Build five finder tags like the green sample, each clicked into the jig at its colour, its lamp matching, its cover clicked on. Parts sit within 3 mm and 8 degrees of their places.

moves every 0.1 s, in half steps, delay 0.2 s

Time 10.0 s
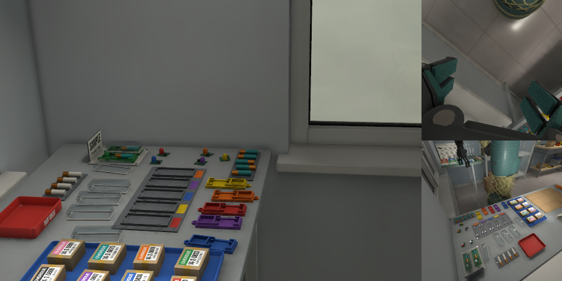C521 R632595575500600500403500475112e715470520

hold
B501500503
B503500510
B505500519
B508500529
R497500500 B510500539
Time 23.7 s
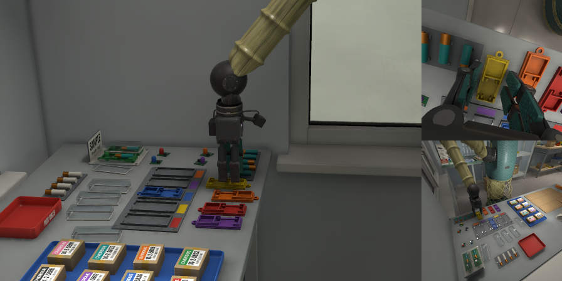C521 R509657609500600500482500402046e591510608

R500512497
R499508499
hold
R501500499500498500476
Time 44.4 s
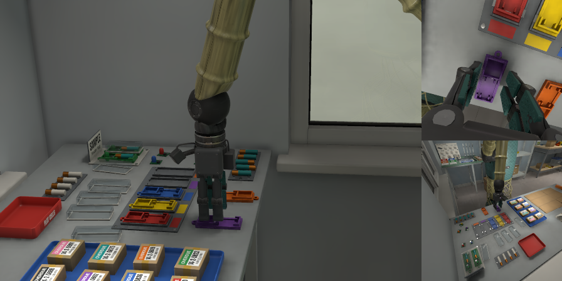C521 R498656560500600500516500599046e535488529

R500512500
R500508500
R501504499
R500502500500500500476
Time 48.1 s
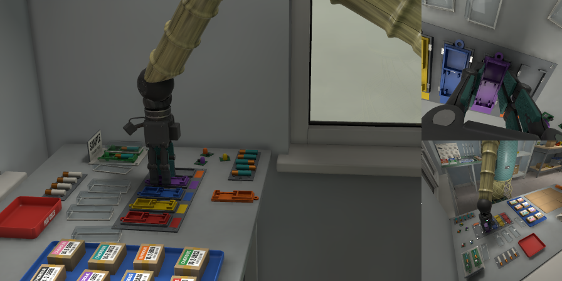C521 R467658614501600500518500598035e525514554

R501518499
R501524499
R501528499
R500502500
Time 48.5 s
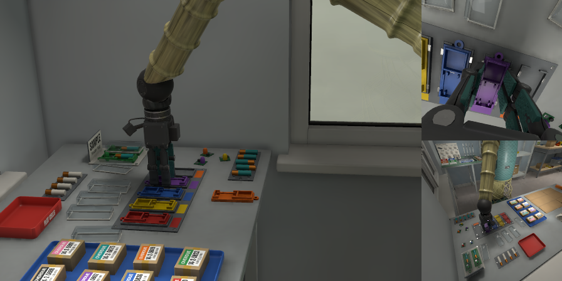C521 R467659614501600500518500598035e525514555

hold
hold
hold
hold
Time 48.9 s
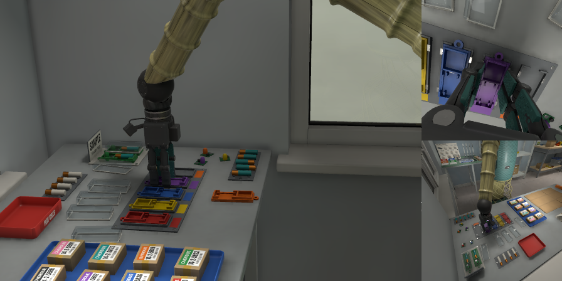C521 R467659614501600500518500598035e525514554

hold
R499502499500500500510
R500502497
hold
hold
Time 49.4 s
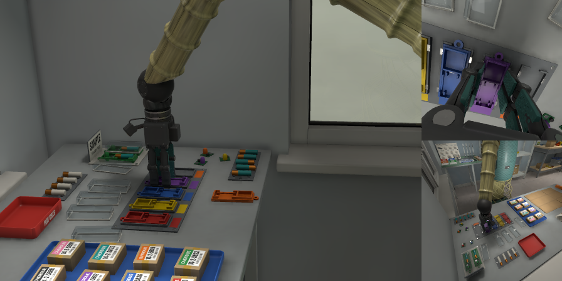C521 R467659614501600500518500598044e525514554

R500494500
R500478500
R506464498
R526458487
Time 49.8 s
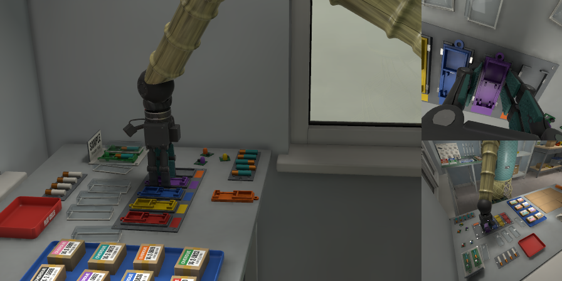C521 R467658614501600500518500598045e526513554

R550464475
R580478461500498500500
R602492449e547436493
R612498446500498500500
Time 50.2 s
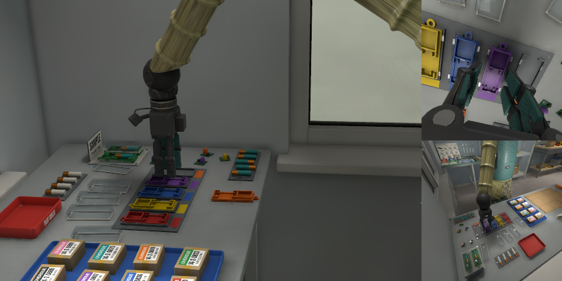C521 R475650610500600500517500598045e532501550

R614502444499496499500
R612512446499496499500
R601520451
R574522463499498499500
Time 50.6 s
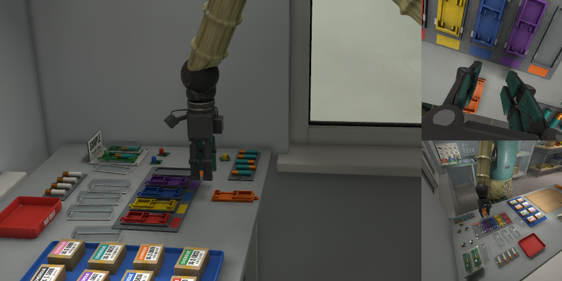C521 R502651596500600500515500599045e543489550

R547520477e512498513
R522512489e505502509
Re500502503
hold
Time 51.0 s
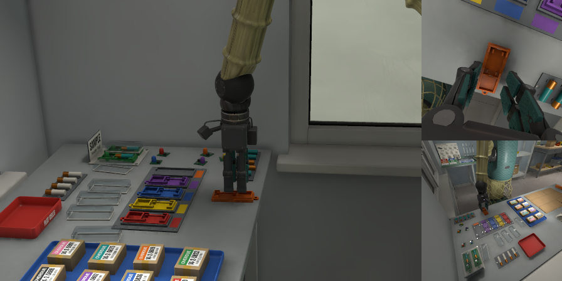C521 R514655591500600500514500599045e546488553

hold
R499506501
R500510500
R499514499
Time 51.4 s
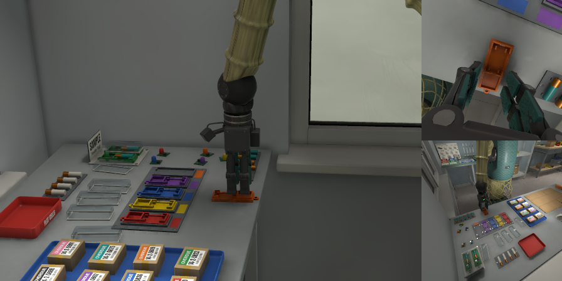C521 R514655591500600500514500599045e546488553

R499516499
R500514500
R501510499
hold
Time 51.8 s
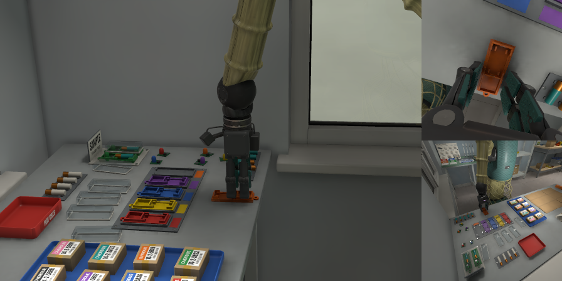C521 R514659591500600500514500599045e544490554

R499500499500502500477
hold
R500500500
hold
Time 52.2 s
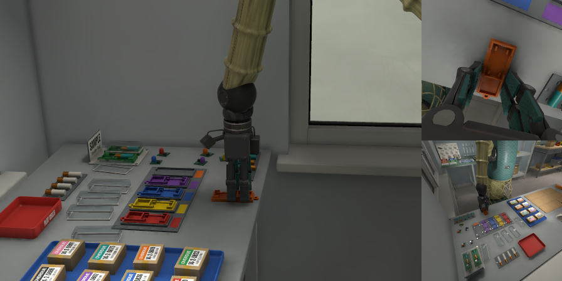C521 R514659591500600500515500599035e544491554

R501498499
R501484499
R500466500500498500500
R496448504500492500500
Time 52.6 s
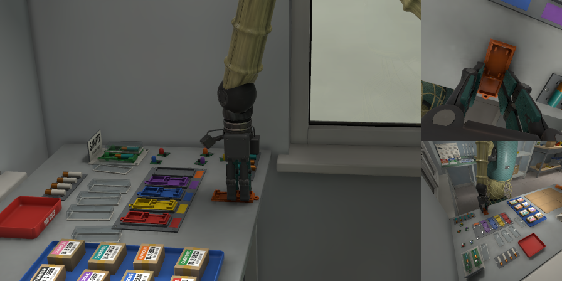C521 R514657591500600500514500599035e544490554

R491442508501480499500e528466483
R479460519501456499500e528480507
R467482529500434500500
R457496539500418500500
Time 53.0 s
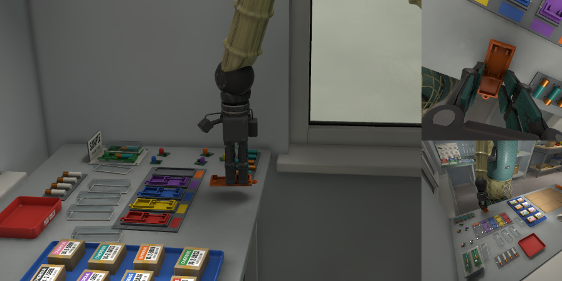C521 R511648593500600501496499600036e550484552

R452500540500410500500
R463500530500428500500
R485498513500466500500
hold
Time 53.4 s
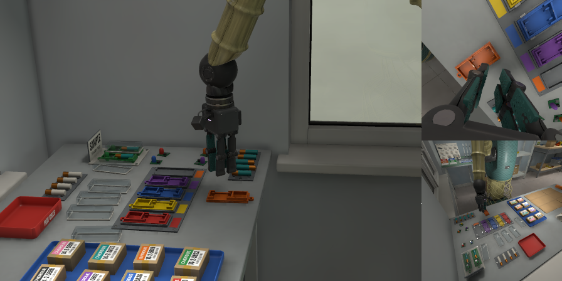C521 R502647601501600500440500580022e554487563

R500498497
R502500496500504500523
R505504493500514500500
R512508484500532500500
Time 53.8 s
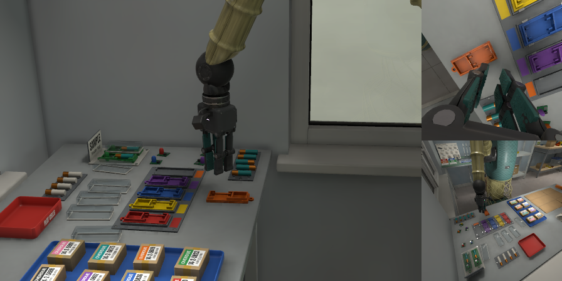C521 R502647601501600500438500579027e554487563

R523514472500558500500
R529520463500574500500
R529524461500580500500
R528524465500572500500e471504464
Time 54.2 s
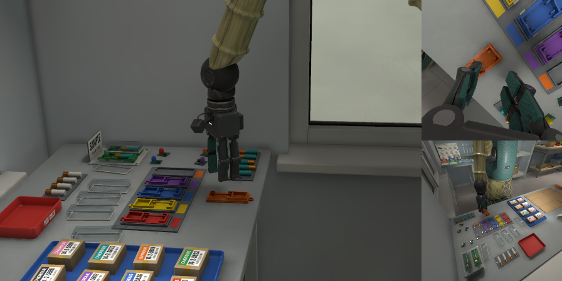C521 R507651594500600500481500598045e549487556

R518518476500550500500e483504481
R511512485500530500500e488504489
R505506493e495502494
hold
